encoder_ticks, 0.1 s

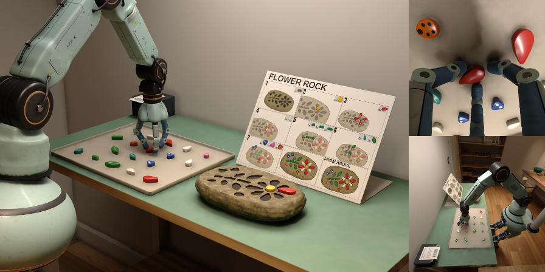R joints -9 37 100 -2 35 76, 483 81 22, -1 0 -100, 42 -91 0, 34, tips 0 -25 147, 22 13 147, -22 13 147. Torso joints 260. Base. Camera -817 -1281 753, 70 62 -35, 66 -75 0
1946,2470,3187,2023,2442,2908,34,0,-25,147,22,13,147,-22,13,147,260,0,0,2048

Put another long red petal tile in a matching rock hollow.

1946,2470,3187,2023,2441,2908,24,0,-19,147,17,10,147,-18,10,147,260,0,0,2048
